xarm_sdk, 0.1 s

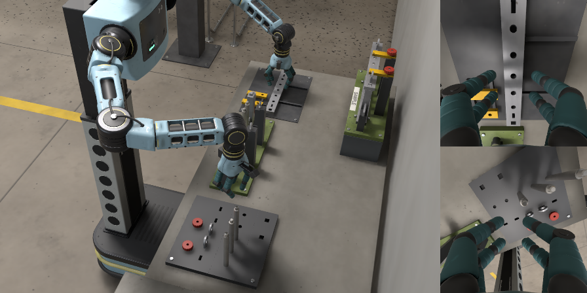R 492 -355 192, 0 0 -100, -45 -89 0, 26, tips 19 -21 131, 19 21 131, -19 21 131, -19 -21 131. L 466 385 51, 0 0 -100, 100 -1 0, 50, tips 18 33 131, 19 -33 131, -19 -33 131, -19 33 131. Base. Camera 779 -1359 1319, -23 70 -68, 95 31 0
right.set_servo_cartesian([492.1, -354.6, 191.8, 180.0, 0.1, -26.8])
right.set_gripper_position(194)
right.move_thumb(19.0, -21.0, 131.2)
right.move_index(18.6, 20.7, 131.1)
right.move_middle(-18.6, 20.7, 131.1)
right.move_ring(-18.6, -20.8, 131.1)
left.set_servo_cartesian([466.2, 385.1, 50.8, -180.0, 0.1, 89.5])
left.set_gripper_position(377)
left.move_thumb(18.1, 33.1, 130.9)
left.move_index(18.6, -32.7, 130.7)
left.move_middle(-18.6, -32.6, 131.2)
left.move_ring(-18.6, 32.7, 131.1)
base.move(0.0, 0.0, 0.0)

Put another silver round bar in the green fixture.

right.set_servo_cartesian([497.7, -379.4, 178.0, 179.7, -0.2, -26.8])
right.set_gripper_position(193)
right.move_thumb(19.0, -20.4, 131.3)
right.move_index(18.6, 20.2, 131.0)
right.move_middle(-18.6, 20.7, 131.0)
right.move_ring(-18.6, -20.6, 131.1)
left.set_servo_cartesian([466.3, 385.3, 50.6, -180.0, 0.2, 89.5])
left.set_gripper_position(380)
left.move_thumb(18.1, 33.3, 130.9)
left.move_index(18.6, -33.1, 130.8)
left.move_middle(-18.6, -33.4, 131.2)
left.move_ring(-18.6, 33.5, 131.0)
base.move(-0.1, 0.2, 0.0)
